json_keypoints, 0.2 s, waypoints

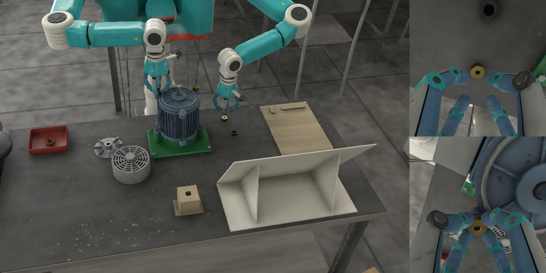R 425 -49 219, -1 0 -100, 95 -32 0, 16, tips 0 -15 122, 15 0 123, 0 15 122, -15 0 122. L 369 210 61, 0 -1 -100, 92 -39 0, 31, tips 0 22 123, 22 0 123, 0 -23 123, -22 0 123. Base. Camera 1606 -150 1118, -71 16 -69, 19 98 4
{"right": {"points": [425.1, -49.1, 339.4, 407.4, -43.3, 219.5, 441.6, -54.8, 219.3], "thumb": [0.0, -14.9, 121.9], "index": [14.6, 0.0, 122.6], "middle": [0.0, 14.6, 122.0], "ring": [-14.8, 0.0, 122.5]}, "left": {"points": [369.8, 210.6, 180.8, 392.9, 199.8, 60.7, 345.7, 219.5, 60.8], "thumb": [0.0, 21.9, 122.9], "index": [22.1, 0.0, 123.5], "middle": [0.0, -22.7, 123.4], "ring": [-22.4, 0.0, 123.2]}, "base": [0.0, 0.0, 0.000]}

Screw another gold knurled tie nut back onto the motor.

{"right": {"points": [424.5, -48.3, 340.2, 416.6, -41.1, 220.2, 431.4, -56.2, 220.2], "thumb": [0.0, -1.2, 114.1], "index": [-7.3, 0.0, 109.1], "middle": [0.0, -4.9, 110.0], "ring": [6.9, 0.0, 109.3]}, "left": {"points": [369.6, 210.7, 180.9, 392.6, 200.0, 60.9, 345.5, 219.7, 60.9], "index": [21.9, 0.0, 123.5], "middle": [0.0, -23.2, 123.6], "ring": [-22.6, 0.0, 123.2]}}
